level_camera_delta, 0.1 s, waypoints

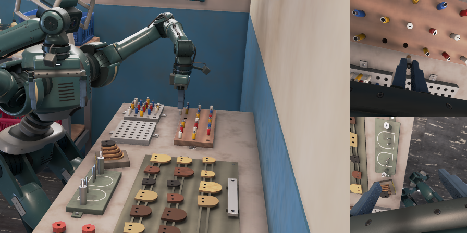R -283 393 1175, 0 100 0, -96 0 -28, 110. L 44 547 1674, -1 100 0, -12 0 -99, 10. Base. Camera 640, 1 33 94, 100 -4 0

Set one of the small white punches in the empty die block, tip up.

R501500500 L463488479500501499497 B500500500
